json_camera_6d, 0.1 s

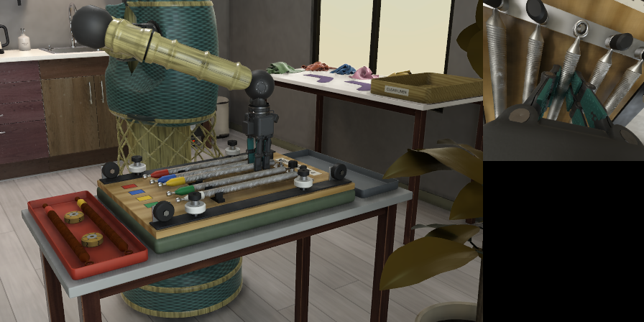R 51 5 1558, 0 96 29, 53 24 -81, 21. Base. Camera 556, -1 -96 -29
{"arm": {"position": [0.051, 0.005, 1.558], "rotation": [0.846, -0.157, 0.510, 0.534, 0.244, -0.810], "gripper": 0.021}, "base": [0.000, 0.000, 0.000]}

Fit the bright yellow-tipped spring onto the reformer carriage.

{"arm": {"position": [0.051, 0.009, 1.560], "rotation": [0.846, -0.148, 0.513, 0.534, 0.244, -0.810], "gripper": 0.000}, "base": [0.000, 0.000, 0.000]}
